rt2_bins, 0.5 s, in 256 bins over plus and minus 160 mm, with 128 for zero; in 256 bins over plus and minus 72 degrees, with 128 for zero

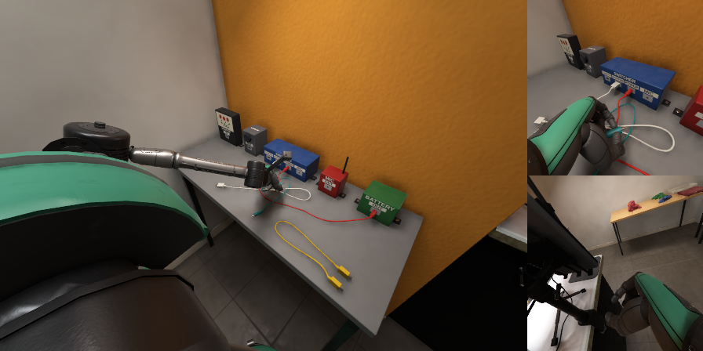R 611 -402 240, 77 -13 -63, -28 -95 -15, 10, tips 15 29 124, 15 65 125, 7 44 74, -10 40 66, -21 39 60. L 499 395 62, 42 -25 -87, -50 -86 1, 1, tips 19 -33 107, 19 -55 109, 7 -45 63, -10 -43 56, -22 -42 51. Base. Head 43 38. Camera 85 60 553, 55 54 -64, 69 -73 -3

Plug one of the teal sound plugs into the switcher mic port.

0 128 128 128 128 128 128 228 128 128 128 128 128 128 128 128 128 128 128 128 128 128 128 149 133 122 128 128 165 255 129 128 129 128 128 128 128 128 128 128 128 128 128 128 128 128 128 128 128 128
